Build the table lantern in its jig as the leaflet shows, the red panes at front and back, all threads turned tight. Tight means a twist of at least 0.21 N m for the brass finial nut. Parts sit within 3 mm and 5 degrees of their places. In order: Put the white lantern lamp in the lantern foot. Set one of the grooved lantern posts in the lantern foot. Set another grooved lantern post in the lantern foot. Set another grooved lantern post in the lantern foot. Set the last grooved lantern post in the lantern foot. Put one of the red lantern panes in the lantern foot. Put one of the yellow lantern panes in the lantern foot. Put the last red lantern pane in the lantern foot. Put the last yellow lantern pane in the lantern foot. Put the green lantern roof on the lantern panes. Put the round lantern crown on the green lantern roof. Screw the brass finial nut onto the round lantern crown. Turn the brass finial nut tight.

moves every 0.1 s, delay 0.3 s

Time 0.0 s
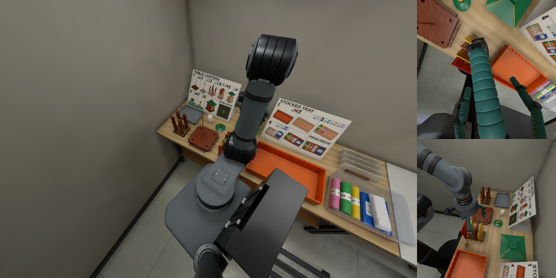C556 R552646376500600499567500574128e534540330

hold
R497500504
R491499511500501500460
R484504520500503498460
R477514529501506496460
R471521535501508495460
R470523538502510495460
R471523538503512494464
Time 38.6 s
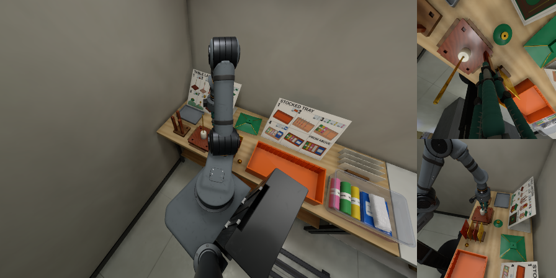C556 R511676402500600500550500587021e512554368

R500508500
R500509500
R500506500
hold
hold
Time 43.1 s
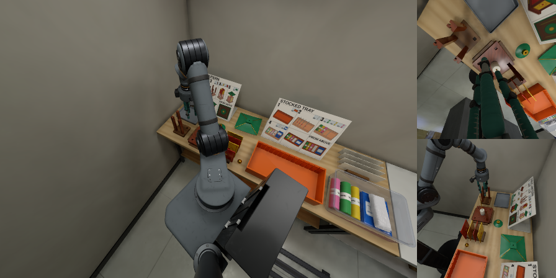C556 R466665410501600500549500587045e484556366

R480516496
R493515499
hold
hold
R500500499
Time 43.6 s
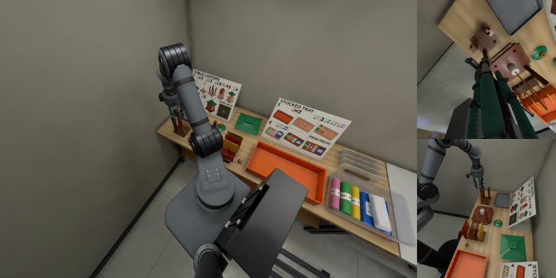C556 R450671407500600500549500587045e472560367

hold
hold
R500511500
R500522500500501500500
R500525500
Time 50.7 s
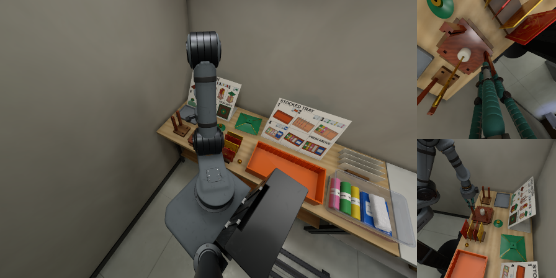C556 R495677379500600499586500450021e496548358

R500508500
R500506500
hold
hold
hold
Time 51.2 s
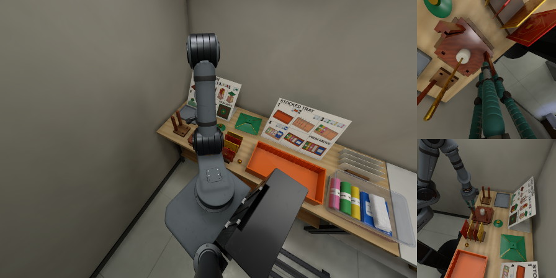C556 R495680379500600499586500450021e496550362

hold
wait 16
R500502501500500500521
hold
hold
hold
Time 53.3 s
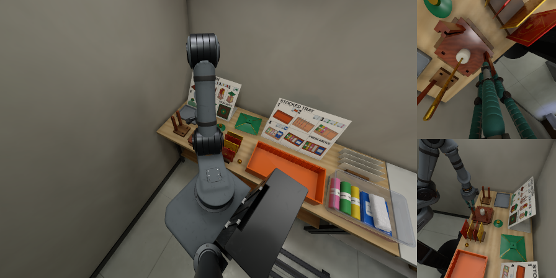C556 R495680379500600499586500450021e496550362

hold
hold
R500498500
R500489500
R499479500
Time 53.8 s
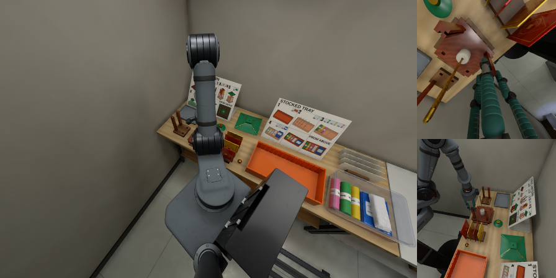C556 R495680379500600500586500450042e496550362

R490472503500500501503
R479471507e495488475
R466480513500500500500
R457492518
R453497523
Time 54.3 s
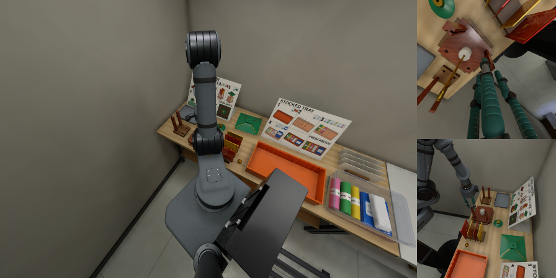C556 R492671380499600500586500450044e495545352

R454498527
R457497529
R459497530
R459497530501499501500
R459498530
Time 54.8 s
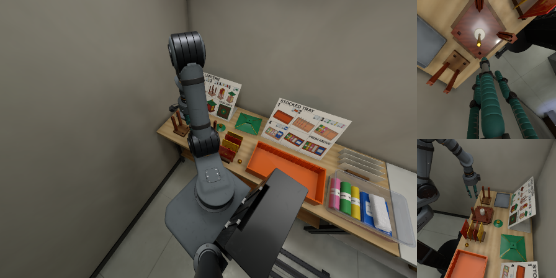C556 R470666392500600499586499449045e481549357

R459498531
R459498530
R463502528
R468508523
R480514515
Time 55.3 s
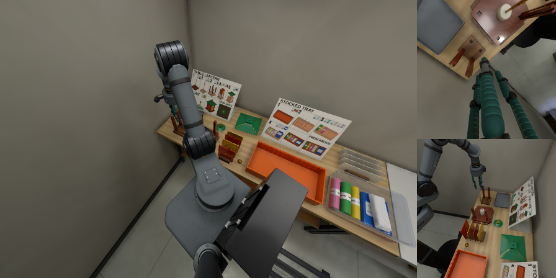C556 R448665409500600499587499450045e467560366

R491516508
R499510503
hold
hold
R500500500
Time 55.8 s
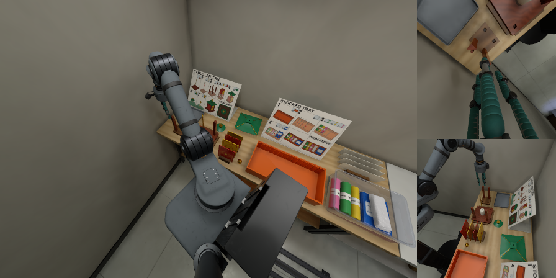C556 R436671417500600499587499450045e461569371

R500502501
R500511501500499500500
R500521502
R500525501
R500522501500499500468
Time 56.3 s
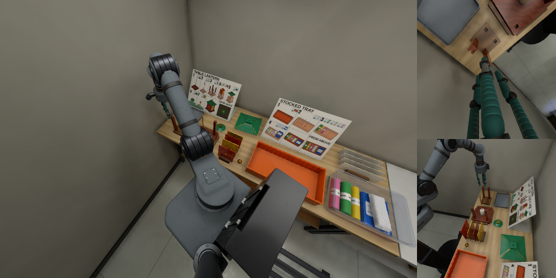C556 R436671417500600500587500450045e460570372

R501513500
R500504500
hold
R500500500
hold
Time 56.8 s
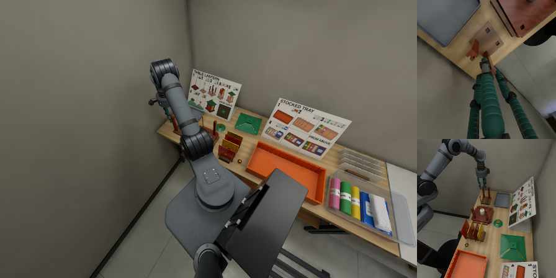C556 R436682418500600500588500452036e459574375

hold
hold
hold
hold
hold
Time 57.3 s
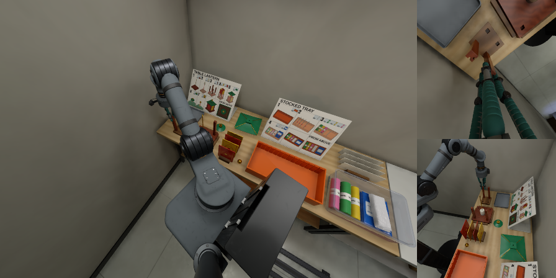C556 R436682418500600500587500452020e459574375

hold
hold
hold
hold
hold
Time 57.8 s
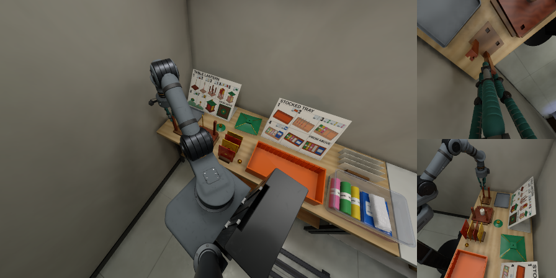C556 R436682418500600500587500452021e459574375

R500489500500498500500
R502478500500494500500
R509472499500484500500
R520474497500472500500
R533482497500463500500
R544491498499459499500
R549495500499457499500
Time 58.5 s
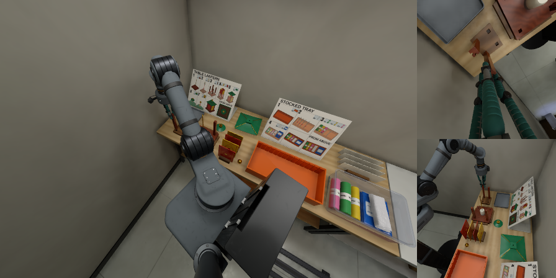C556 R439673417500600500595500468021e464567372

R550496503499457499500
R549496505500457499500
R547497505500458499500
R540500504499462500500
R532505503499469500500
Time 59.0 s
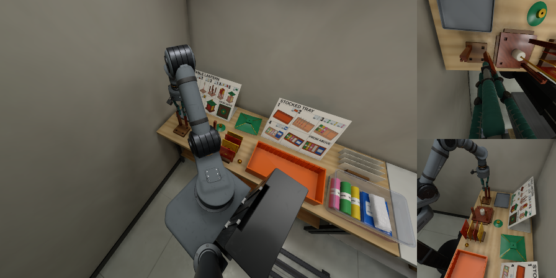C556 R463668417500600500590500543021e481560372

R519510502500478499500
R508513501500487499500
R502508501500494499500
hold
R500500500
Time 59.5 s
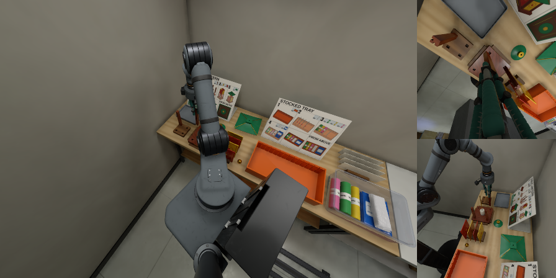C556 R479670419500600500552500585021e491561374

hold
hold
hold
hold
hold
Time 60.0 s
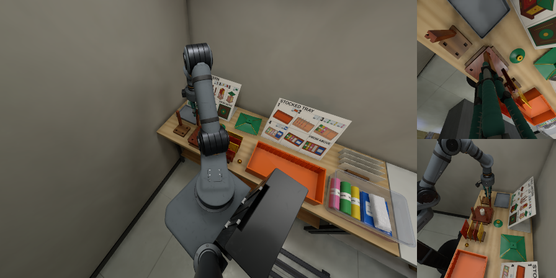C556 R480672419501600500550500587021e491561375

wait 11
R506502497500503500500
R511504495500505500500
R512506495500505500500
R508506496500504500500
R503506498
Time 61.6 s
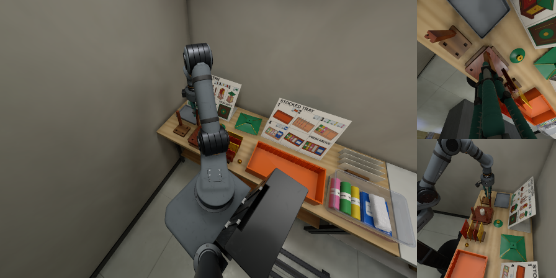C556 R482673418501600500552500585021e492561374

R500506499
R500506500
R500506500
R500506500
R500507500
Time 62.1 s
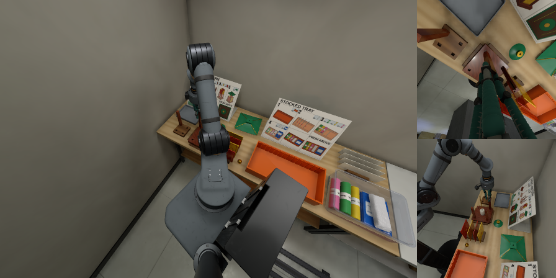C556 R484676417501600500556500583021e493562375

R500508500
R500509500
hold
hold
R500502500
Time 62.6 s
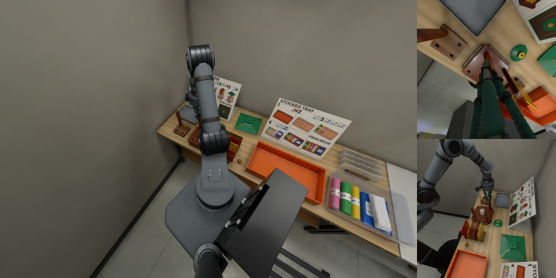C556 R484680417501600499556500583021e492564377

hold
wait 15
R500502500499500500520
hold
hold
hold
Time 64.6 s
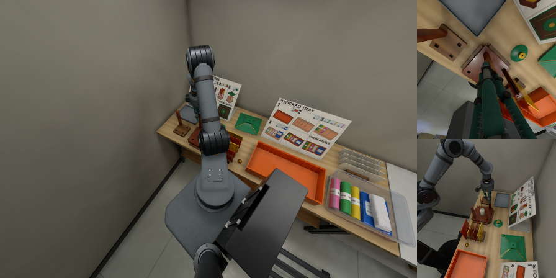C556 R484680417501600499556500583022e492564378

hold
R500500500
hold
R500493500
R500481500
R492472501500500500503
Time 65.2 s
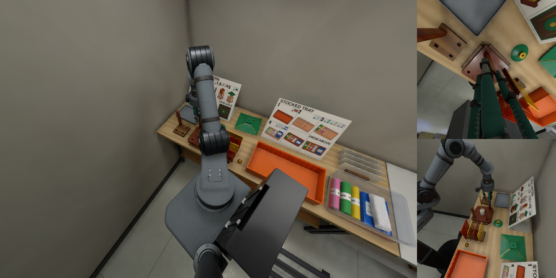C556 R484681417501600499556500583042e492564378

R480469505
R465475509500498500500
R453487511500496500500
R447494512500496500500
R446496513500496500500
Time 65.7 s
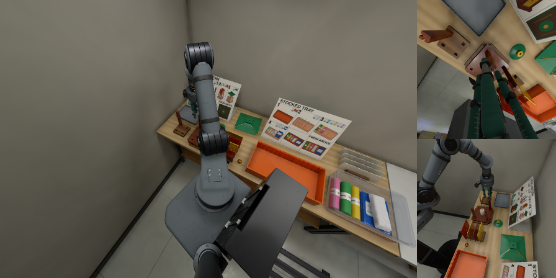C556 R479668419500600500556500583045e489560373

R449498513501496501500
R454503512501497501500
R466509509
R482516505
R494514502
